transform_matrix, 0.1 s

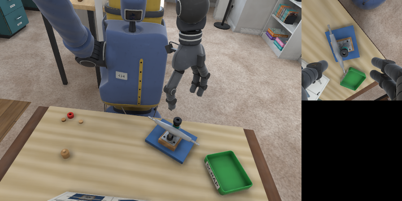R 548 207 223, 12 13 -98, -64 77 2, 94, tips 0 -64 177, 15 52 178, -15 52 178. Camera 1000 58 625, -72 6 -69, 0 100 8
matrix: -0.756 -0.643 0.125 0.548 -0.629 0.766 0.133 0.207 -0.181 0.022 -0.983 0.223; gripper: 0.094; thumb: 0.000 -0.064 0.177; index: 0.015 0.052 0.178; middle: -0.015 0.052 0.178

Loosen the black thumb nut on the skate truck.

matrix: -0.953 -0.289 0.092 0.553 -0.280 0.955 0.102 0.204 -0.117 0.071 -0.991 0.216; gripper: 0.075; thumb: 0.000 -0.055 0.177; index: 0.015 0.040 0.178; middle: -0.015 0.040 0.178
